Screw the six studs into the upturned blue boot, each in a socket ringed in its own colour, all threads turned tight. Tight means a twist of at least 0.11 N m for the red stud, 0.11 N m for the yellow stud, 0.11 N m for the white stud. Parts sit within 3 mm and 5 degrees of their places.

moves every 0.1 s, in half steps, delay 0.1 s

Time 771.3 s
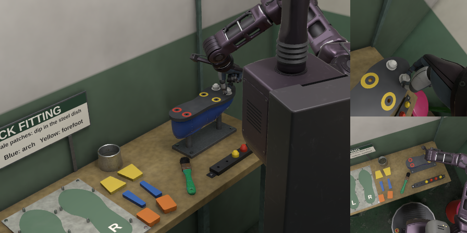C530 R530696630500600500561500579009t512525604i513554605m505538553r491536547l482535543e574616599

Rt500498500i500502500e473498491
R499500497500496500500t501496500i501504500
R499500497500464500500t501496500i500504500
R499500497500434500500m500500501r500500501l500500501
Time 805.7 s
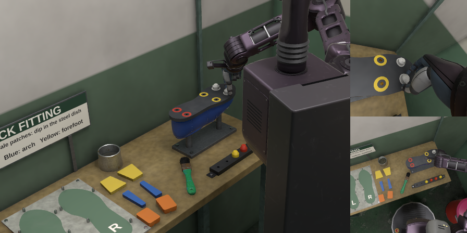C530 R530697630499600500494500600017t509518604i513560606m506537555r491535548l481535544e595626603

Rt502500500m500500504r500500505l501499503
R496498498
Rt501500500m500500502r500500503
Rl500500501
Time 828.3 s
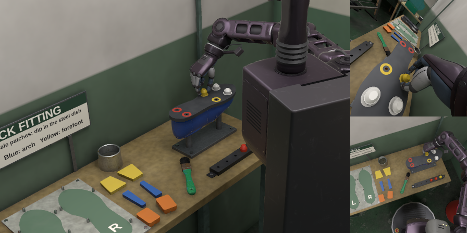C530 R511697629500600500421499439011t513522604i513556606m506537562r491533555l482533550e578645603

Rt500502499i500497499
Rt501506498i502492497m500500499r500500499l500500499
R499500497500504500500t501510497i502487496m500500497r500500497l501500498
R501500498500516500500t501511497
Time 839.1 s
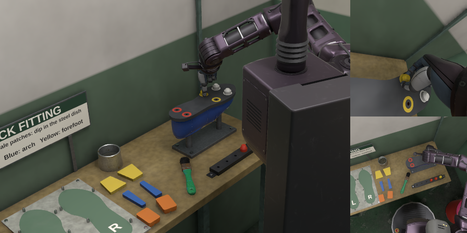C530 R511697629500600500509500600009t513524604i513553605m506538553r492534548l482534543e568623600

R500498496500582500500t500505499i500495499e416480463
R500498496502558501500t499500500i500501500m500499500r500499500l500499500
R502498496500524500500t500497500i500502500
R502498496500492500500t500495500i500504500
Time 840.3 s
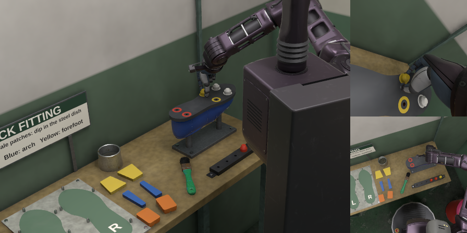C530 R511697629501600500461500592017t512518604i513560605m506537559r492534552l482533547e580620602

R501498498499406502500m500500502r500500502l500500501e547514505
R498498499499416502500l500500501e535528506
R496498500500424500500l500500501e531554509
R497500501500424500500m499500501l500500501
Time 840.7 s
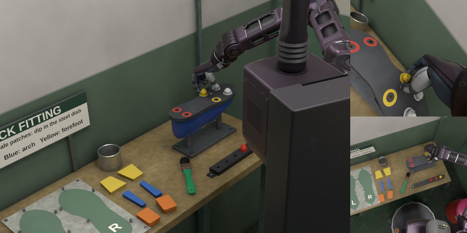C530 R511697629500600500410500543018t513518604i513561605m506537561r492534554l482533549e592627604

R500500500500420500500r500500501l500500501
R501500498500414500500
R498498495500410500500m500500501
R498498495500410500500
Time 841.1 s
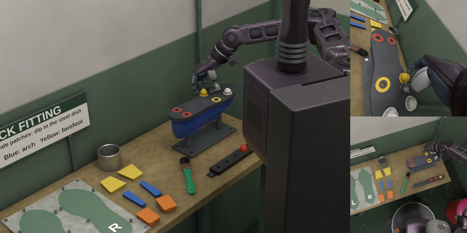C530 R512697630501600500400501497018t513518604i513561605m505537562r492534555l482533550e592639605

R498500495502418501500t500504500i500495500e430520497
R497500496502436501500
R499498497502458501500i500495500
R499500497500480500500t500503501i500495500
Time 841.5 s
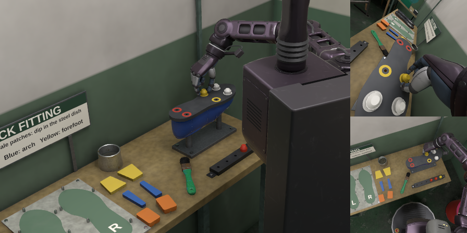C530 R511697629500600500418500442012t513522604i513557605m505537562r492534555l482533550e579645604

Ri500495500
Rt500504500i500499500
Rt500503499i500495499
Rt500507498i501490497m500500498r500500498l500500499
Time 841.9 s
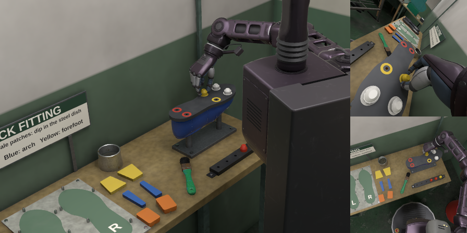C530 R511697629500600500421500438010t513523605i512555606m505537562r492534555l482533549e577645603

Rt501511497i502486496m500500497l501500498
R499500497500506500500r500500497
R501498498500518500500t500512497i502486496m500500497l501501498
R501498498501536498500r499500498l501500498
R501500498501560498500m500500497r499500498l500500498e564478505
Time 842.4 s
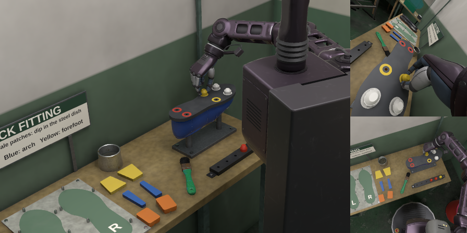C530 R511697629500600500417500445009t512524604i513554606m505537559r492534552l483533547e579645604

R500500500502580501500t502512497r500500498l500500498
R500500500502590501500
R500500500500590500500m500500498r500500498l500500498e539436497
R501500498500584500500
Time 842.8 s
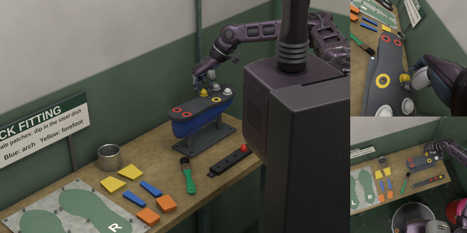C530 R511697629501600501400501502008t512524605i513554606m505537556r492534550l482533545e592636604

R501500498499576502500
R502500496500570500500m500500498r500501498l500501499e484442492
R502500496500570500500e488476496
R501500498500580500500
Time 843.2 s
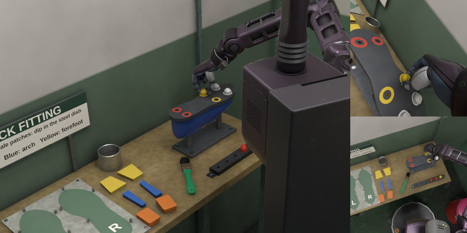C530 R511697629501600500411501545008t512525605i512554606m505537554r492534548l482534543e591625603

R501500498502592501500
R501500498503604499500
R499500497502612501500
R501500498502614501500e416500490
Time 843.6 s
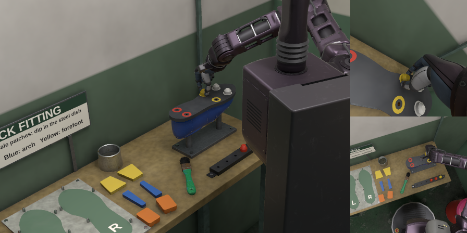C530 R511697629500600500465500594008t513524605i513554606m505537553r492535547l482534543e582626603

R501500498501614498500e397484478
R500500496501608498500e388468465
R500500496501600498500t501510497i502489497m500501499r500501500l500501500e396470458
R500500496500580500500t501504499i501495499m500501500e419486465
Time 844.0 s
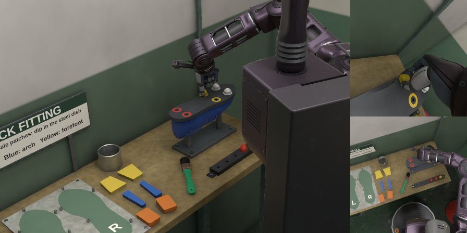C530 R511697629500600500530500595009t513524605i513553606m505537553r492535547l482534543e567623599

R500498496500552500500t501499500i500501500m500500501r500499500l500499500
R500500496500516500500t500497500i499503500m500499501r500499500l500499500
R499500497500486500500t500495500i499504500
R501500498500452500500t500494500i500507500m500500502r500500503l501499503e530480508
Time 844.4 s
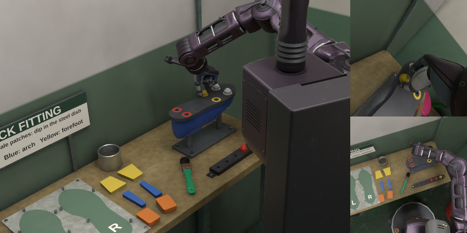C530 R511697629500600500556500583012t513522605i513556606m505537554r492534548l482534543e556622595

R501500498500424500500t500497500m500500502
R501500498500402500500i500506499m500499506r500501504l501499505e589502533
R501500498500392500500m500499506r500500504
R500498500500388500500i500501500m500500505r500499504
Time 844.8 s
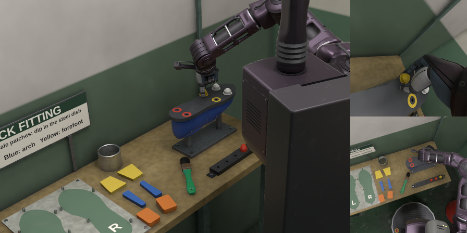C530 R511697629501600500505500600019t513518605i513563605m505536558r492535552l482533547e566619598

R499500497500386500500i500498501m500501503l500500501e595518520
R499500497500390500500l500500501
R501500498499398502500i500498500l500500501
R500500500499408502500r500500501e540514504
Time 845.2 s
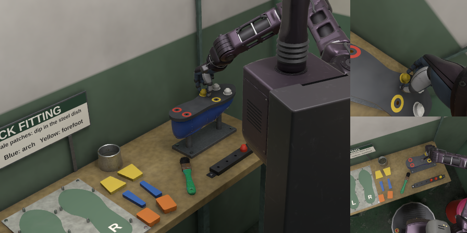C530 R511697629501600500434500575018t513518605i513562606m505537562r492533555l482532549e585622602

R497498501500418500500e535532506
R497498501500424500500t499499500e533562510
R497498501500424500500
R500500500499420502500
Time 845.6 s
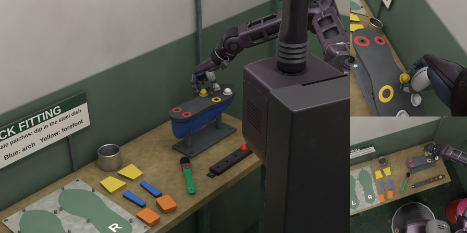C530 R511697629501600500404501529019t513518605i513561605m505537562r492533556l482532550e592628604

R499500497499414502500
R498500495502410501500
R498500495502408501500e439536497
R497498496502420501500t500506500i500494500
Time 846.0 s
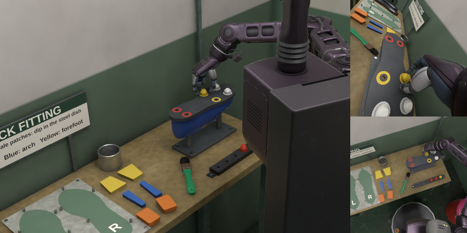C530 R511697629500600500407500464019t513517605i512562605m505537562r492533556l482532550e587644604

R497498496500442500500i500494500
R499500497500466500500i500494500
R501500498501484498500t500505500i500494500
Rt500502499i500497499
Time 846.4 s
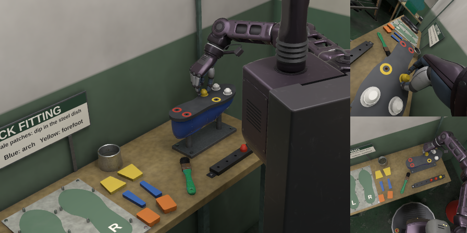C530 R511697629500600500421499439011t513522605i512556606m505537562r492533556l482532550e578646603

Rt500506498i501493498m500500499r500500499
R499500497t501510497i502489496m500500497r500500497l500500498
R499498497500502500500t501513496i502485495l501500498
R501498498500512500500t502520493i504480492m500500497r500500497l501500498
R501498498502526501500t502520493i504480492m500500497l501500498e532490507
